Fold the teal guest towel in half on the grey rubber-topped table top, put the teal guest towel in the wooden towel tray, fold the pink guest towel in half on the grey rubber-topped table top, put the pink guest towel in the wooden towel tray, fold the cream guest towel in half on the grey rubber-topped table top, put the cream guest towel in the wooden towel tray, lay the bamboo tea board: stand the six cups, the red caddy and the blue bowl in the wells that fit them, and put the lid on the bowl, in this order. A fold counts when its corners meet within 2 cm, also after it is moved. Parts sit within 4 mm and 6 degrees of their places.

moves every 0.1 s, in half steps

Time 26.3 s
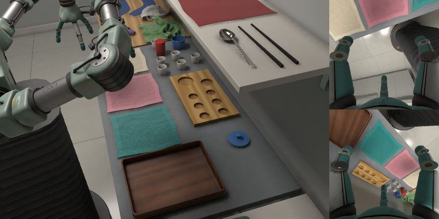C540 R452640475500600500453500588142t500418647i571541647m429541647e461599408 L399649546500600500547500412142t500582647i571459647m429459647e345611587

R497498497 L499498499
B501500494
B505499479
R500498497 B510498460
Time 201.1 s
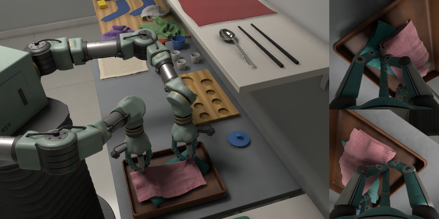C540 R468712422506597478474523594006t500499642i513510648m490512648e427637378 L508712433506597478526477406008t500496639i512489648m487492648e472637507

hold
Rt500479505i504499498m493496498 Lt500526509i504502498m497499498
Rt500466505i513504497m483501498 Lt500539509i513497498m488494498
Rt500458504i520508497m476505497 L497496500t500546507i520492497m481490497
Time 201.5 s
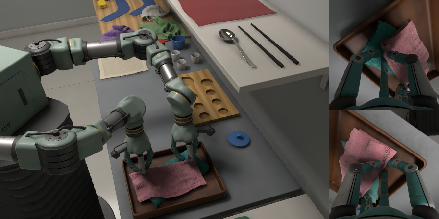C540 R468712422506597478474523594028t500476647i518510646m481510646e427637378 L508712433506597478526477406027t500523647i518490646m482490646e472637507

Rt500477501i515508499m484508499 Lt500523501i514492499m485492500
Rt500496500i507505501m493505501 Lt500504499i507495500m492496500
Rt500506500m500502501 Lt500495500
Rt500506500 Lt500495500m500500501
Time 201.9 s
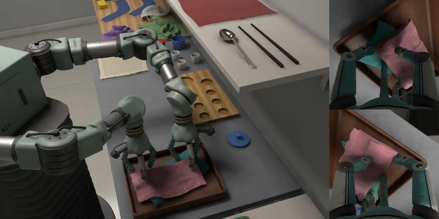C540 R468712422506597478474523594053t500465647i529517647m470516646e427637378 L508712433506597478526477406052t500535647i529483646m471484646e472637507

hold
Rm501500500
Lm501500500
hold
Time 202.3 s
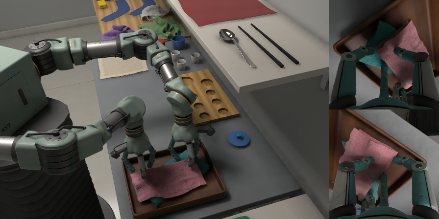C540 R468712422506597478474523594051t500467647i529517647m471516646e427637378 L508712433506597478526477406051t500533647i529483646m471484647e472637507

hold
R496498501 L496496501
R496498504 L496496504
R494496508 L494496508
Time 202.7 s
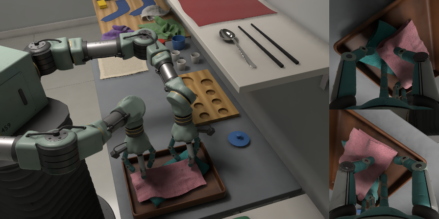C540 R468712422506597478474523594051t500467647i529517647m471516646e427637378 L508712434506597478526477406051t500533647i529483646m471483647e472637507

R494496511 L494496511
R492494515 L492494515
R492490518 L492492518
R492486518 L492486518
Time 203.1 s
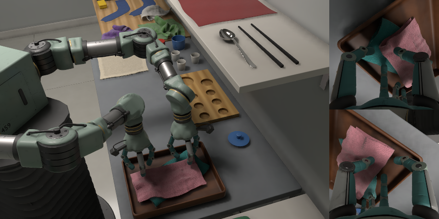C540 R467712425506597478474523594051t500467647i529517647m471516646e427637380 L507712436506597478526477406051t500533647i529483646m471483647e471637509

R492480515503500500500 L493480517503500500500
R494480511 L492480512504500502500
L494484505
hold
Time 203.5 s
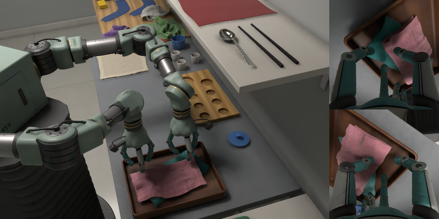C540 R467709427506598479474522594051t500467647i529517647m471516646e427636381 L506709438505598479526479406051t500533647i529483646m471483647e471635511

L497494500
hold
hold
R497490500 L497486500
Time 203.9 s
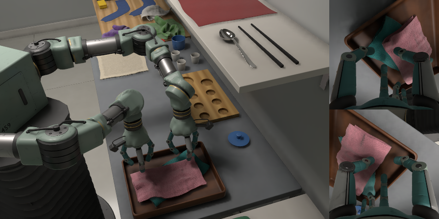C540 R467709427506598479474522594051t500467647i529517647m471516646e427636381 L506709438505598480526479406051t500533647i529483646m471483647e471635511

R496484498 L496476498
R496474493501498501500 L498466494503492500500
R497470484504496502500 L499466490506482500500
R496468471508494503500 L501470483508470501500
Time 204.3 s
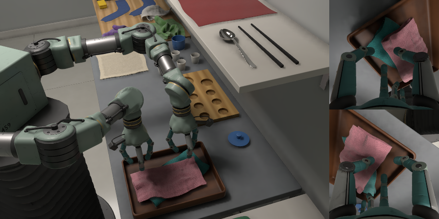C540 R467706426505598480473521594051t500467647i529517647m471516646e427634380 L507705438506598481531480407051t500533647i529483646m471483647e471633510

R494470457511492504500 L503474479508464501500
R495472449511492504500 L503478476508458501500
R495474446511490504500 L503482476511456501500
R494476444512490505500 L502482475511454501500
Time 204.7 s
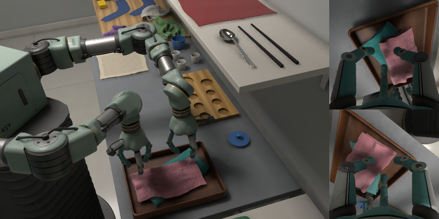C540 R466702419504599486468514594051t500467647i529517647m471516646e425631370 L507702434509599488551485415051t500533647i529483646m471483647e472630505

R494478442512488505500 L502484475511454501500
R494480439514488507500 L503484476511454501500
R494480439514488507500 L502484475511456501500
R495482440512488505500 L503484476511458501500
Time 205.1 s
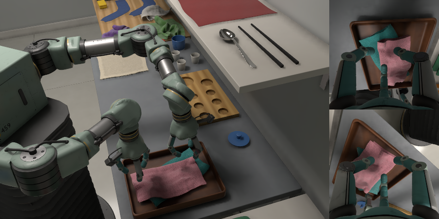C540 R465699410501600494462506592051t500467647i529517647m471516646e422630359 L508700431510599496570490429051t500533647i529483646m471483647e473628497

R495482446512490505500 L503486479508462501500
R494486457510492502500 L501488483507468499500
R493488468507494502500 L499490487506476500500
R495492483504496502500
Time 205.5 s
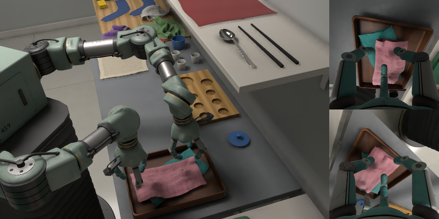C540 R465698403500600499457501590051t500467647i529517647m471516646e419630351 L509699428510599502581493442051t500533647i529483646m471483647e473627491

R496496490
hold
hold
L497498500
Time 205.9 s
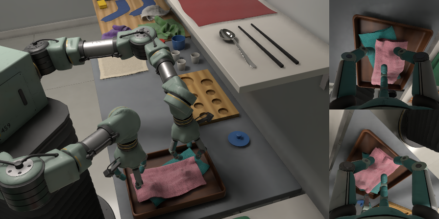C540 R465697402500600500457500590051t500467647i529517647m471516646e419630350 L509699428510599503582493443051t500533647i529483646m471483647e474626490

hold
L496498498
R492498494500496500500 L489498496
R487498488500492500500 L475496493499498501500
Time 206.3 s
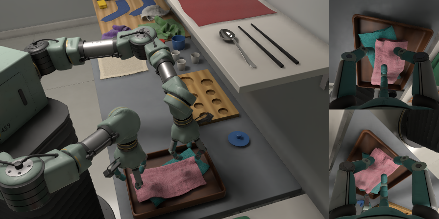C540 R464698402500600500456500590051t500467647i529517647m471516646e419630350 L508699428510599503582493443051t500533647i529483646m471483647e474627489

R477498475500482500500 L454496484499496501500
R468498464500476500500 L435496478498494504500
R460498452500468500500 L415496471498492504500
R454498445500464500500 L406496466498492504500
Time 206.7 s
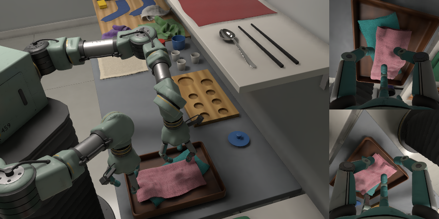C540 R460698397499600499445500583051t500467647i529517647m471516646e416629345 L499699425508600502584494446051t500533647i529483646m471483647e474626490

R451498442500460500500 L400496465497492505500
R451498442500460500500 L397498465498492507500
R451500442500460500500 L397498465498490507500
R453500440500460500500 L397498465498490507500
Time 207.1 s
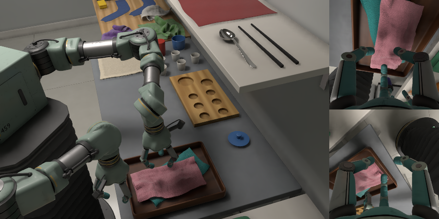C540 R453698388500600499428500570051t500467647i529517647m471516646e410628335 L483699420505600501587496450051t500533647i529483646m471483647e474627488

R453500440500460500500 L399496464498490507500
R451500442500460500500 L399496464498492507500
R454500445500462500500 L401496467498492507500
R456500451500466500500 L408498469498492504500
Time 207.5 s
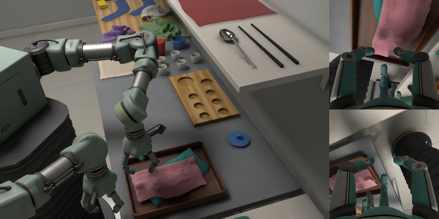C540 R446698379500600499415500553051t500467647i529517647m471516646e403626327 L468699414502600500589499454051t500533647i529483646m471483647e474628484

R464498460500472500500 L426498477498494504500
R474498470500480500500 L446498484
hold
L485498498
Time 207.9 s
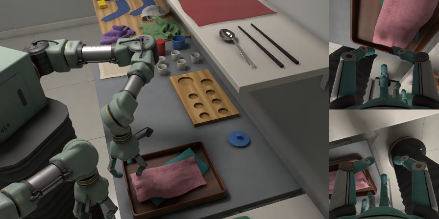C540 R442698374500600500410500543051t500467647i529517647m471516646e398625322 L460699412500600500590500456051t500533647i529483646m471483647e474629480

hold
hold
hold
L497498500500498500500
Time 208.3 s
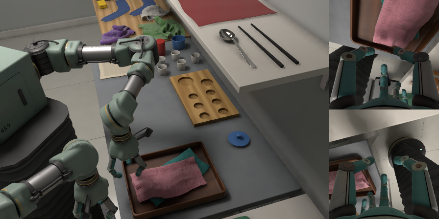C540 R442698374500600499410500543051t500467647i529517647m471516646e397625322 L459699412500600500590500456051t500533647i529483646m471483647e474629480

hold
hold
L499498501500500500500
hold
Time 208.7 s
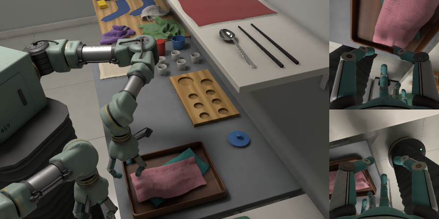C540 R442698374500600499410500543051t500467647i529517647m471516646e397625322 L459699411500600500590500457051t500533647i529483646m471483647e474630480

hold
hold
B499502503
B498506511
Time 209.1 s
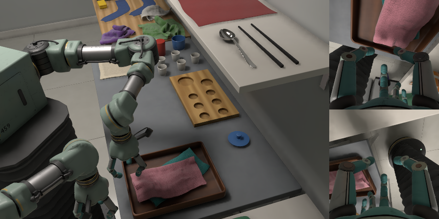C540 R442698375500600500410500543051t500467647i529517647m471516646e398625322 L459699412500600500590500457051t500533647i529483646m471483647e473630480

B495513523
B492521536
B489528548
B486534559
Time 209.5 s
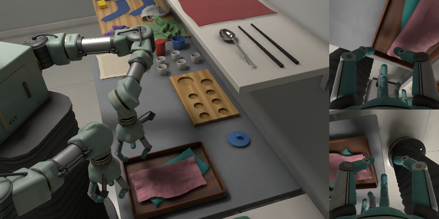C540 R449698395500600500406500533051t500467647i529517647m471516646e409625335 L463699434500600500594500467051t500533647i529483646m471483647e470630500

B483539568
B482542575
B481544579
L497496500 B480546582
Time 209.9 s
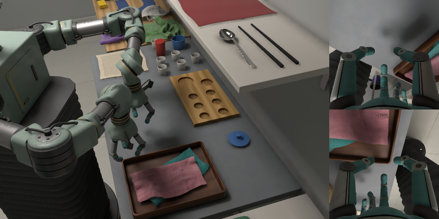C540 R457698436500600500401500512051t500467647i529517647m471516646e430625367 L462699477500600500599500488051t500533647i529483646m471483647e456629540

B479547582
B480546581
B481543577
R497498500500500500500 B482540571
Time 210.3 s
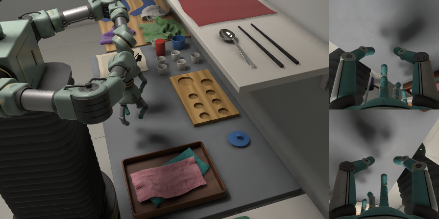C540 R455698480500600499401500490051t500467647i529517647m471516646e444625407 L451699522500600499599500510051t500533647i529483646m471483647e431629582

R499498496 B484535563
B487530554
B491524543
B494518530
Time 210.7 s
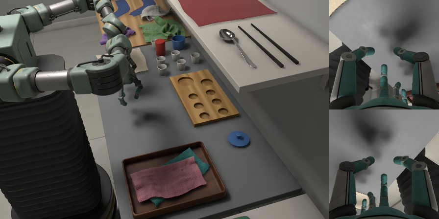C540 R449698508500600499403500475051t500467647i529517647m471516646e449625437 L438698548500600500597500525051t500533647i529483646m471483647e408630607

B496510517
B498505506
B500509501
B501519499
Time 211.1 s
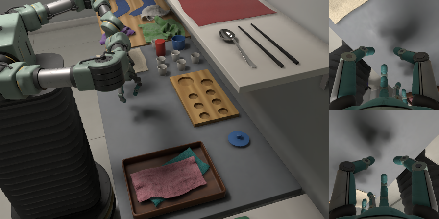C540 R448699512500600500404500474051t500467647i529517647m471516646e449625443 L437699551500600500596500526051t500533647i529483646m471483647e403630612

B501532499
B500543500
B500552500
B500559500
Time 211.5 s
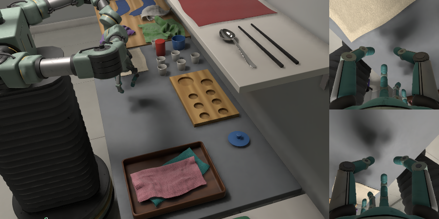C540 R443698531500600499404500473051t500467647i529517647m471516646e445625460 L432699570500600500596500527051t500533647i529483646m471483647e398630628

B501564499
B500568500
B500569500
B500568500
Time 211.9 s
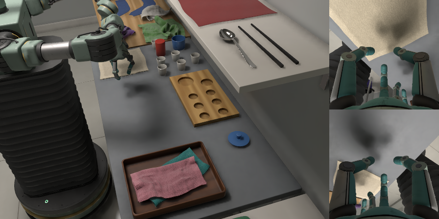C540 R436698556500600500404500474051t500467647i529517647m471516646e437625485 L425699596500600500596500526051t500533647i529483646m471483647e391630654

B501566500
B501561500
B501554500
B500545500
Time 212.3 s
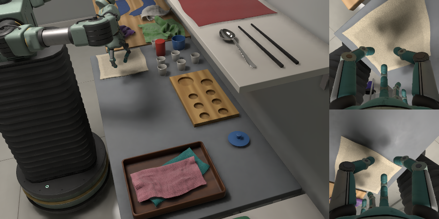C540 R429698581500600499404500474051t500467647i529517647m471516646e431625509 L418699620500600499596500526051t500533647i529483646m471483647e385630678

B500536500
B500525499
B500513500
hold
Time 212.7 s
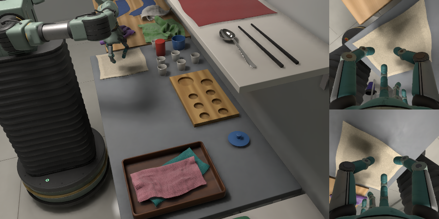C540 R427698589500600499404500474051t500467647i529517647m471516646e428625519 L416699629500600499596500526051t500533647i529483646m471483647e382629688

hold
hold
hold
hold
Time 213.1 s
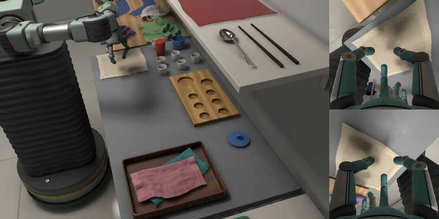C540 R427698588500600500404500474051t500467647i529517647m471516646e428625520 L416699627500600500596500526051t500533647i529483646m471483647e382629689

hold
hold
hold
Lt500502500i499501501
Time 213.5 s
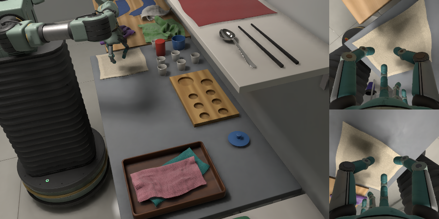C540 R427698588500600499404500474051t500467647i529517647m471516646e428625520 L416699628500600500596500526051t500533647i529483646m471483647e382630689

Lt500516500i494503502m506503502
Lt500516500
Lt500516500i494503502
Li494504501m506504501
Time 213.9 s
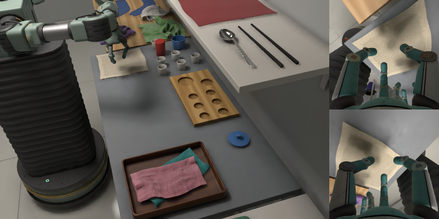C540 R427698588500600499404500474051t500467647i529517647m471516646e428625520 L416699628500600500596500526054t500550647i523486649m477486649e382630689

Li493504500m507505500
Li492505499m508505499
Li491505498m509505498
Li492505498m508505498
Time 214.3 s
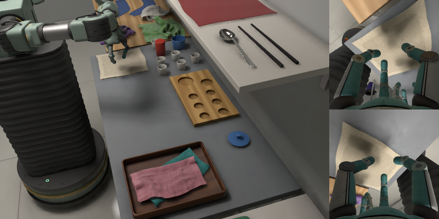C540 R427698588500600499404500474051t500467647i529517647m471516646e428625520 L416699628500600500596500526042t500552647i514492648m485492648e382630689

hold
hold
hold
Lm501500500
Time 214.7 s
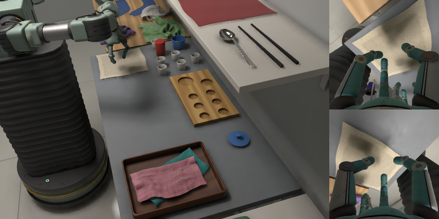C540 R427698588500600499404500474051t500467647i529517647m471516646e428625520 L416699628500600500596500526035t500553647i510494647m489494647e382630689

hold
hold
L497498503
hold
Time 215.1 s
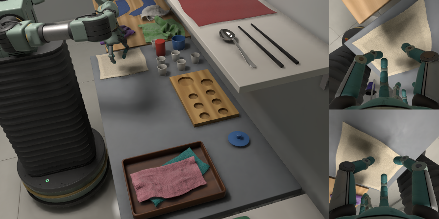C540 R427698588500600499404500474051t500467647i529517647m471516646e428625520 L416699628500600500596500526035t500553647i510494647m490494647e382630689

hold
hold
hold
Rt500488500i492496500m507496501
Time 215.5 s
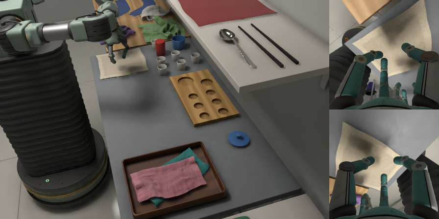C540 R427698588500600499404500474051t500466647i529517647m471516646e428625520 L416699628500600500596500526035t500553647i510494647m490494647e382630689

Rt500484501i494497502m506497502
Rt500484500i494497502
Rt500490499i495497501m506497501
Rt500495499i493496500m507496500
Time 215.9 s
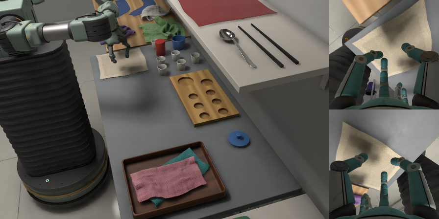C540 R427698588500600499404500474052t500449647i522513649m478513648e428625520 L416699628500600500596500526035t500553647i510494647m490494647e382630689

Ri492495500m507496500
Ri492495499m508495499
Ri492495498m508495498
hold
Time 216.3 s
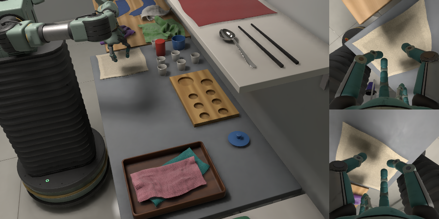C540 R427698588500600499404500474039t500448646i513507647m487507647e428625520 L416699628500600500596500526035t500553647i510494647m490494647e382630689

Rm504498499
hold
hold
R490512516 L492510512
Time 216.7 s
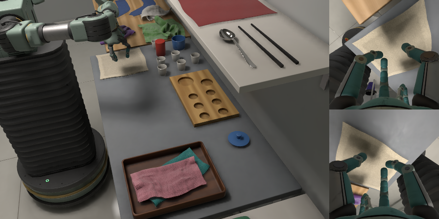C540 R427698588500600499404500474035t500448646i511506647m490506647e428625520 L416699628500600500596500526035t500553647i510494647m490494647e382630689

R485530532 L487526525
R485554532 L487550528
R490568522 L490568519
R495574510 L494574508
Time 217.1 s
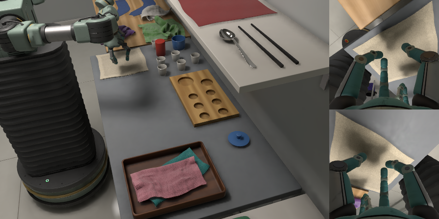C540 R426706593500600499404500474035t500448646i511506647m490506647e429630524 L414706632500600500596500526035t500553647i510494647m490494647e380633692

R496574501 L497574500
R497564497 L499562499
R497550497 L499550499
R499534499 L499534499
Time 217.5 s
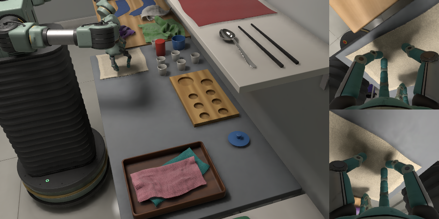C540 R425717592500600499404500474035t500448646i511506647m490506647e429637526 L414716632500600500596500526035t500553647i510494647m490494647e380641691

R497524500 L497524500
R499516499 L497516500
R499510499 L497510500
L499504499
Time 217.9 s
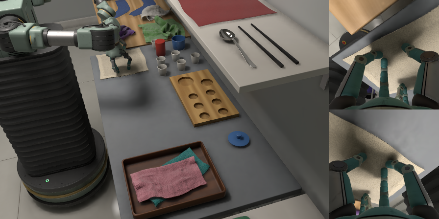C540 R425719593500600500404500474035t500448646i511506647m490506647e429639526 L414719632500600500596500526035t500553647i510494647m490494647e380643691

hold
hold
R499504499 L499502499
hold
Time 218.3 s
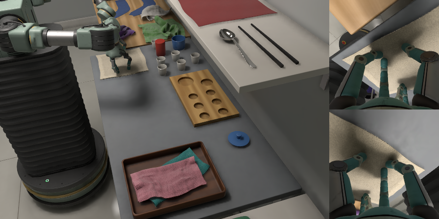C540 R425719593500600500404500474035t500448646i511506647m490506646e429640526 L414719632500600500596500526035t500553647i510495647m490494647e380643691

hold
Lt500483500
hold
Lt500483499
